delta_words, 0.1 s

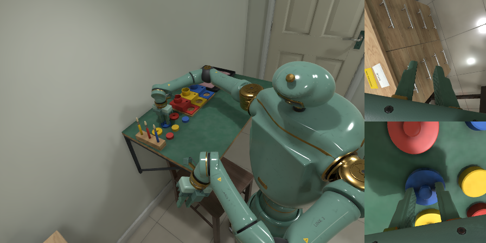R -196 803 957, 0 100 -1, 85 0 -53, 31. L -77 713 383, -49 86 -13, 83 50 22, 25. Base. Camera 1782, -8 65 76, 99 12 0

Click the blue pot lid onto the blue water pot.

R down 4 tipaway 0 L right 0 B500500500
